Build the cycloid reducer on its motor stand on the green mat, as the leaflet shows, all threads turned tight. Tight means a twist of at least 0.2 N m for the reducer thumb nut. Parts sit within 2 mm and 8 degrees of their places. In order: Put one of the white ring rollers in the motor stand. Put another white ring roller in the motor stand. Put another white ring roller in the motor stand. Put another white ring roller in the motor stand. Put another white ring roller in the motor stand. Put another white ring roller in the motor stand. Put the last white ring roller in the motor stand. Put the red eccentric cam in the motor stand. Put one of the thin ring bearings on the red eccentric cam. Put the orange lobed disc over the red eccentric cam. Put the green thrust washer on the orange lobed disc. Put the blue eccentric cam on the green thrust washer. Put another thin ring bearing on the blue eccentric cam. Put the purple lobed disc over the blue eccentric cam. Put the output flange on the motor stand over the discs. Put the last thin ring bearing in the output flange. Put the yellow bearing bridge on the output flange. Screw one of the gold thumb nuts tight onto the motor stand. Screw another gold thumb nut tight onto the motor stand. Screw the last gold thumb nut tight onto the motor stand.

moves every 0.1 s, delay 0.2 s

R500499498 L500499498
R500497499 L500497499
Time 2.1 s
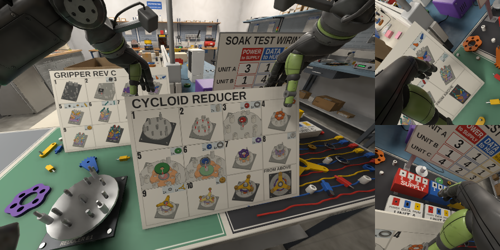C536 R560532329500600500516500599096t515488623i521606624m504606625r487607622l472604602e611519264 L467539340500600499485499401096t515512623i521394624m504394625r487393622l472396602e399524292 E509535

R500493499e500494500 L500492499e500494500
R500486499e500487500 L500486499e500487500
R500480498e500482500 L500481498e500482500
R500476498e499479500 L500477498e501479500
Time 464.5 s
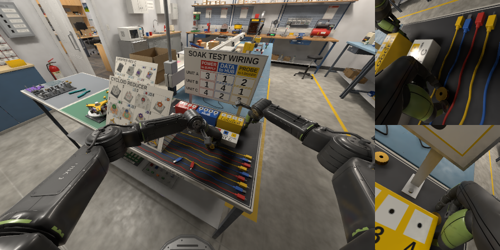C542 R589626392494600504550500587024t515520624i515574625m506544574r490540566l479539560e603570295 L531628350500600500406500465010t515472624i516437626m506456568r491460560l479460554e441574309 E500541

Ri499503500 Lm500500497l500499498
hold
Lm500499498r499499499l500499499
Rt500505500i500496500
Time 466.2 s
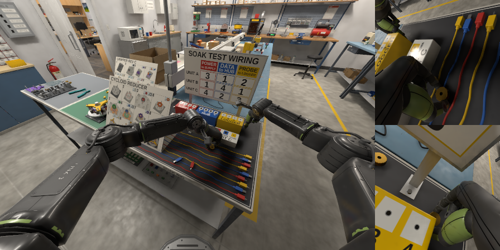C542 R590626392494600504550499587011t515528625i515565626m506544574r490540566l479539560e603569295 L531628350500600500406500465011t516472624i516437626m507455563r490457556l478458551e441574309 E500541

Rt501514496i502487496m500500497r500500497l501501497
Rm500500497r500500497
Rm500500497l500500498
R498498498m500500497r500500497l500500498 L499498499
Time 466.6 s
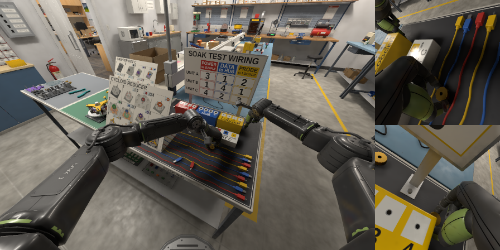C542 R590626392494600504550500587010t515530624i515565625m506544571r490540563l479539557e603570295 L531628350500600500406500465011t516472624i516437626m507455563r490457556l478458551e441574309 E500541

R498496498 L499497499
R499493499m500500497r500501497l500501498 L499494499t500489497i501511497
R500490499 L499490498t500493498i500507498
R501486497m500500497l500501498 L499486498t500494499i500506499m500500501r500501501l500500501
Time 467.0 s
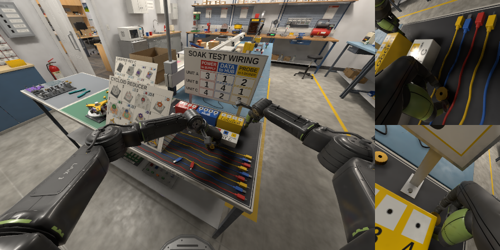C542 R589626392494600503550500587010t515530624i515564625m507544567r490540559l479540554e603569294 L531628350500600500406500465011t516472624i516437626m507455563r490457556l478458551e441574309 E500541

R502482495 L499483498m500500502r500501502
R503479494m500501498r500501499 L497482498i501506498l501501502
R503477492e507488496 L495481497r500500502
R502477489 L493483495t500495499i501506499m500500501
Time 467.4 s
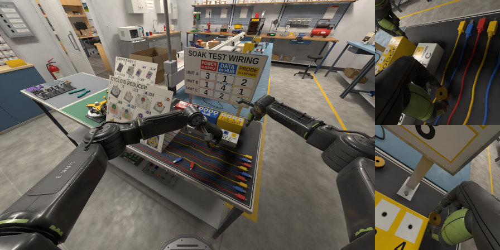C542 R590621391494600504550500587010t515530624i515565625m507544564r490541557l478541552e605567293 L531623349500600500406500465012t516472624i515436626m507455564r490458557l478458552e440572309 E500541

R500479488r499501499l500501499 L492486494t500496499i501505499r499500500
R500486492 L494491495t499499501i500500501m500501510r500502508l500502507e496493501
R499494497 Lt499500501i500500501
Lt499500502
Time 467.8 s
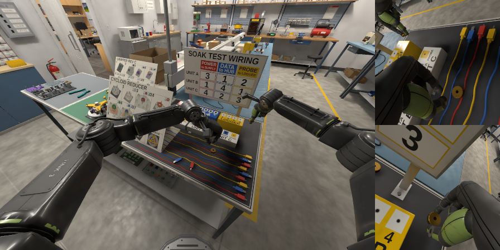C542 R592612387494600504550500587010t515530624i515565625m507545563r490542557l478541551e609563290 L529616348500600500406500465000t516464623i516445624m507455565r490458558l479459553e437569310 E500541

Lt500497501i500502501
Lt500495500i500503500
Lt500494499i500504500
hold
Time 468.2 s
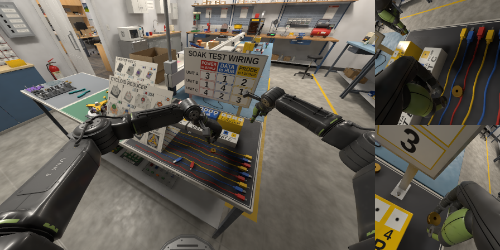C542 R592611387494600504550500587010t515530624i515565625m507545563r490542556l478542551e609563290 L528615348500600500406500465000t515464625i516444625m507456575r490460566l479461560e436567310 E500541

L500500498t500502500i500498501
L502501496t500513501i499487501
L504501495t500520500i499479500
L504501495t500518500i499482499
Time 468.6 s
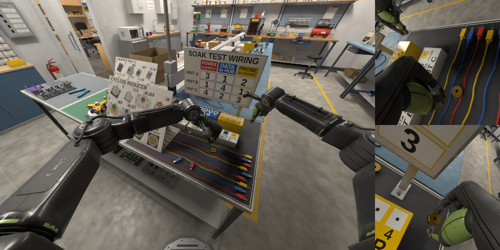C542 R592611387494600504550500587010t515530624i515565625m507545563r490542556l478542551e609562290 L528615348500600500406500465000t515460624i516447626m507456575r490460566l479461560e436567310 E500541

L503501495
L502501496
L502502496
L502503496
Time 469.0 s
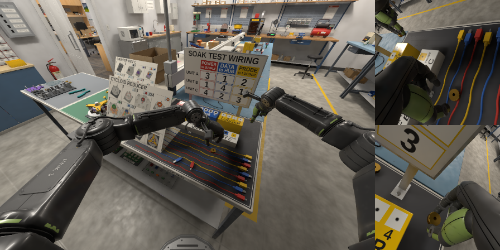C542 R592611387494600504550500587010t515530624i515565625m507545563r490542556l478542551e609563290 L530616346500600500406500465023t515479625i515427625m507456575r490460566l479461560e437568310 E500541

L502504497
L502504497
L501504497
L500504498
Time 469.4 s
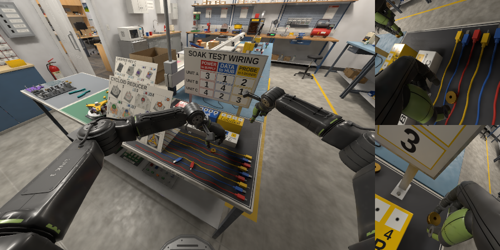C542 R592611387494600504550500587010t515530624i515564625m507545563r490542556l478542551e609563290 L532618345500600500406500466025t515481625i515426625m507456575r490460566l479461560e438569310 E500541

L499507499
L498509499
L498511499
L499512499
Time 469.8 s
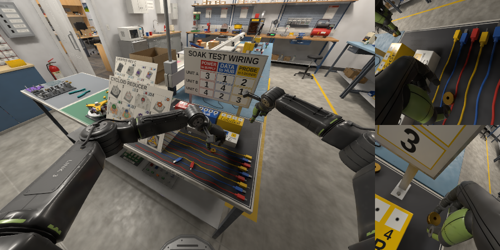C542 R592611387494600504550500587010t515530624i515565625m507545563r490542556l478542551e609563290 L532621345500600500406500465025t515481625i515426625m507456575r490460566l479461560e439570310 E500541

L499511499
L499510499
L499507499
hold
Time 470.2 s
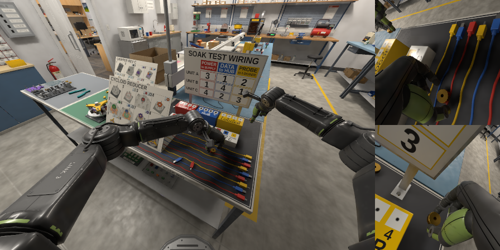C542 R592611387494600504550500587010t515530624i515564625m507545563r490542556l478542551e609563290 L532626344500600500406500465025t515481625i515426625m507456575r490460566l479461560e439573309 E500541

hold
L499500499t500493500i500504500
L498499499i500505500
hold
Lt500494500i500505500
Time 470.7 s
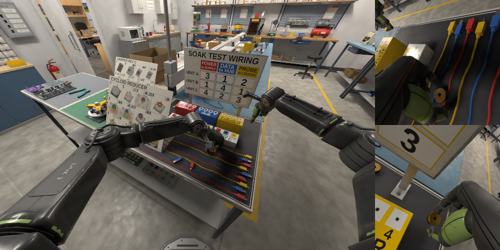C542 R592611387494600504550500587010t515530624i515565625m507545563r490542556l478542551e609563290 L532628345500600500406500465025t515481625i515426625m507456575r490460566l479461560e439574309 E500541

Lt500494500i500505500
Li500505500
Lt500494499i500505500
Lt500498499i500501500
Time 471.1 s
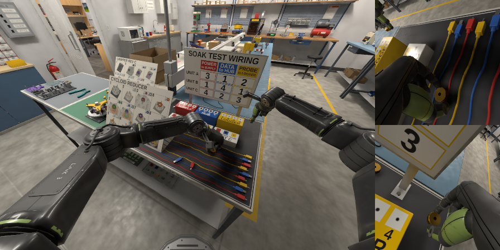C542 R592611387494600504550500587010t515530624i515564625m507545563r490542556l478542551e609563290 L532628345500600500406500465015t515475625i515433625m507456575r490460566l479461560e439574309 E500541

Lt501493498i501506498m500500499r500500499l500499499
Lt501488497i501510497m500500497r500500497l501500497
Lt501486496i502513496
Lm500500497r500500497l501500497
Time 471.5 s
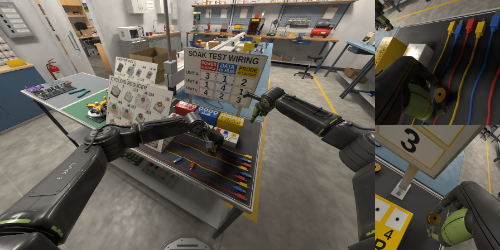C542 R592611387494600504550500587010t515530624i515564625m507545563r490542556l478542551e609563290 L532628345500600500406500465012t515473625i515435626m507456575r490460566l479461560e439574309 E500541

Lm500500497r500500497l501500497
Lm500500497r500500497
Lm500500497r500500497l500500498
Lm500500497r500500497l500500498
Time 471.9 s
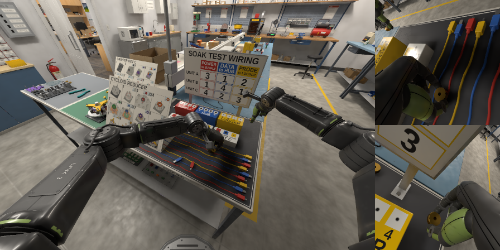C542 R592611387494600504550500587010t515530624i515565625m507545563r490542556l478542551e609563290 L532628345500600500406500465010t515471624i516436625m507456571r490460562l479461556e439574309 E500541

L499498499
L499496499t502487497m500500497r500499497l500499498
L499493499
L499491499m500500497
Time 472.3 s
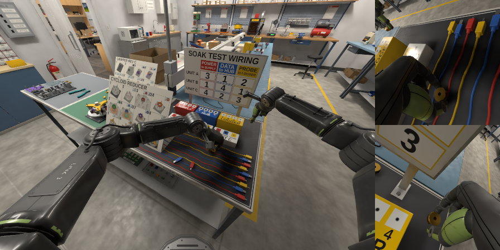C542 R592611387494600504550500587010t515530624i515565625m507545563r490542556l478542551e609563290 L532628345500600500406500465010t515471624i516436625m507456567r491460559l479461553e439574309 E500541

L499488499
L499486498m500499498r499499499l500499499
L497486497
L496488496e496491501
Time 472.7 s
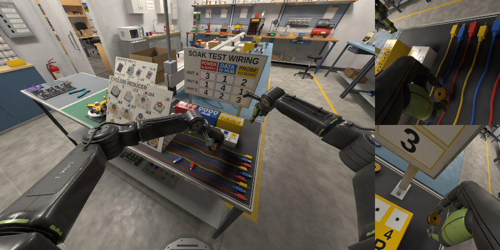C542 R592611387494600504550500587010t515530624i515564625m507545563r490542556l478542551e609563290 L532624345500600500406500465010t515471624i516436625m507456564r491459557l479460552e439573309 E500541

L497492497
Lr500498499l500499500
hold
hold
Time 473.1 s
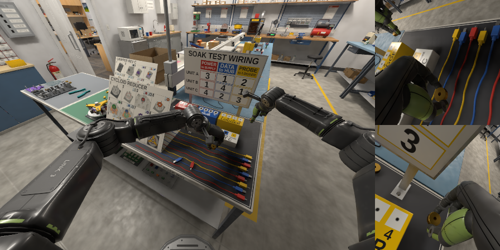C542 R592611387494600504550500587010t515530624i515564625m507545563r490542556l478542551e609563290 L531620344500600500406500465011t515471624i516436625m507455563r490458556l478459551e437569310 E500541

R497486492500499500500 L491489495500497500500
R495474484500497500500 L481479491500494500500
R490466474500494500500 L471471488501491500500
R483465466500491500500 L465469485500488500500
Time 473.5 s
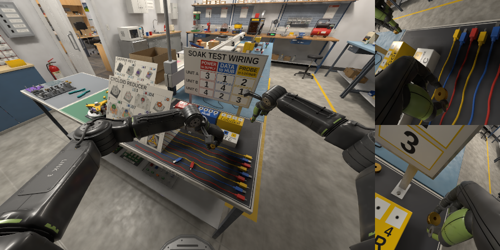C542 R591607384493600503549500587010t515530624i515565625m507545563r490542556l478542551e610562289 L528617343500600500407500462011t515471624i516436625m507455563r490457556l478458551e435569309 E500541

R476469461500490500500 L459471483500486500500
R472478458499489500500 L455476483500485500500
R469485457499488500500e513493482 L452482483499484500500e460489484
R466488457500487500500 L451487484499484500500e458489480
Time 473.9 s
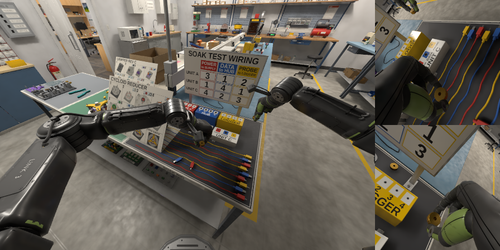C542 R583595370493600503537500593010t515530624i515564625m507545563r490542556l478542551e618558282 L513605337500600501416501446011t515471624i516436625m507455563r490457556l478458551e420562307 E500541

R466490458499487500500 L450490485499484500500
R465490458499488500500 L450491487499484501500
R462493459499487501500 L450493491499484501500
R460494461499487501500 L453495496500484500500
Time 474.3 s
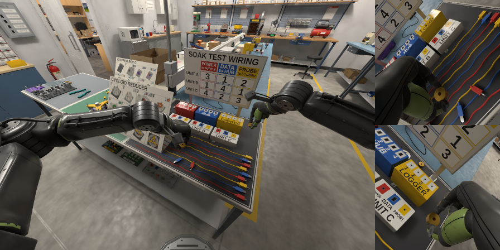C542 R570591352494600502519499598010t515530624i515564625m507545563r490542556l478542551e623556274 L492601330501600500432501427011t515471624i516436625m507455563r490457556l478458551e402558298 E500541

R458496464499486500500 L460497500500486500500
R456498466499486500500 L470498501499490501500
R457499468500486501500 L484499501499495501500
R460499470500487501500
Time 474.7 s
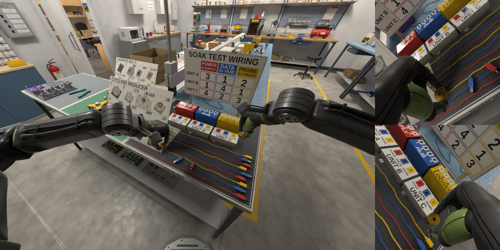C542 R552589335494600500499500600010t515530624i515564625m507545563r490542556l478542551e624555274 L474599329501600501449501414011t515471624i516436625m507455563r490457556l478458551e388558287 E500541

R467499474499489500500e490495515 L500499499
R476498480499492500500 Le500498501
R486498489
hold
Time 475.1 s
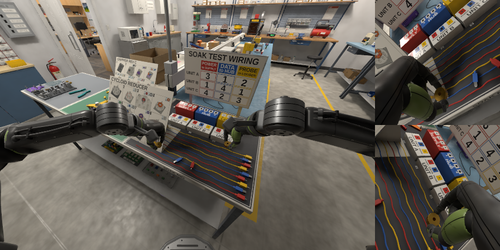C542 R537588323494600499481500598010t515530624i515564625m507545563r490542556l478542551e619553280 L471598329500600500452500413011t515471624i516436625m507455563r490457556l478458551e386557285 E500541

R500499499
hold
hold
hold
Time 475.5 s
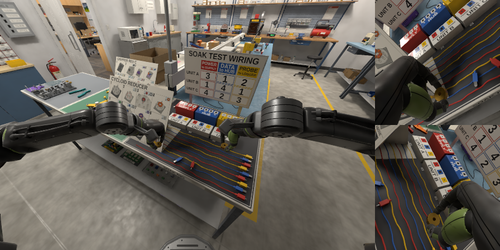C542 R534588322493600498479500598010t515530624i515564625m507545563r490542556l478542551e617553283 L471598329500600500451500413011t515471624i516436625m507455563r490457556l478458551e386556285 E500541

L501499499
hold
L501499499
hold
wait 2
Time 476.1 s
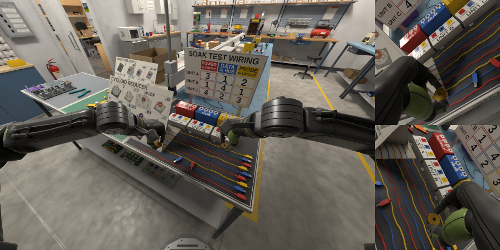C542 R534588322493600498479500598010t515530624i515564625m507545563r490542556l478542551e618553282 L472598329500600500451500413011t515471624i516436625m507455563r490457556l478458551e387556285 E500541

B500501500
B501505499
B503510497
B504516495
B506522494
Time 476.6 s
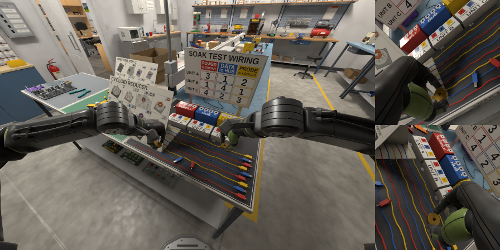C542 R534588322493600498479500598010t515530624i515564625m507545563r490542556l478542551e617553283 L471598329500600500451500413011t515471624i516436625m507455563r490457556l478458551e386556285 E500541

B507527493
B508531492
B510536490
B511540489
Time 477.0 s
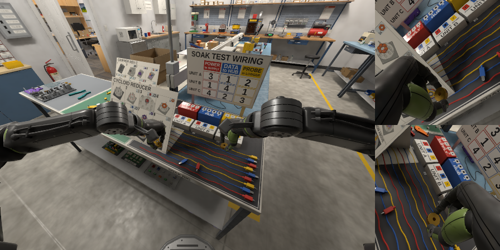C542 R534588322493600498479500598010t515530624i515564625m507545563r490542556l478542551e617553283 L471598329500600500452500413011t515471624i516436625m507455563r490457556l478458551e386557285 E500541

B512545488
B513549487
Rt501514496i502488497r500501500 B514552486
B515556485
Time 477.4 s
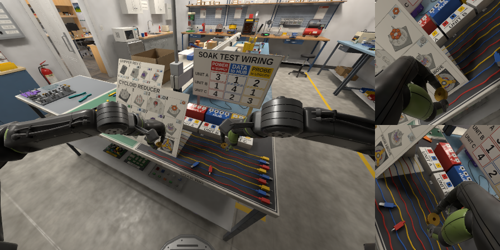C542 R534588322493600498479500598010t515530624i515564625m507545563r490542556l478542551e617553283 L471598329500600500451500413011t515471624i516436625m507455563r490457556l478458551e386557285 E500541

B516560484
B517561483
B518563483
B518565483
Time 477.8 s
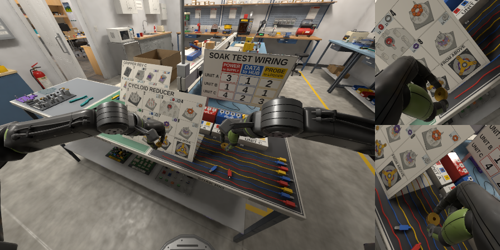C542 R534588322493600498479500598010t515530624i515565626m507545563r490543556l478542551e617553283 L472598329500600500451500413011t515471624i516436625m507455563r490457556l478458551e386557285 E500541

B518566482
B519568481
B519568481
B519568482
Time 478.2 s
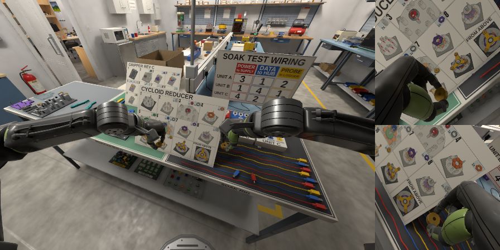C542 R534588322493600498479500598010t515530624i515565626m507545563r490543556l478542551e617553283 L472598329500600500451500413011t515471624i516436625m507455563r490457556l478458551e387557285 E500541

B518567482
B518566482
B518565482
B518564483
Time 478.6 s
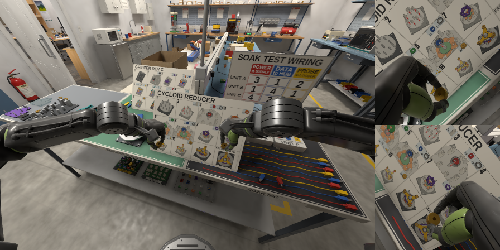C542 R535588322494600498479500598010t515530624i515565626m507545563r490543556l478542551e618553282 L472598329500600500451500413011t515471624i516436625m507455563r490457556l478458551e387556285 E500541

B517562483
B516558484
B515556485
B514552486
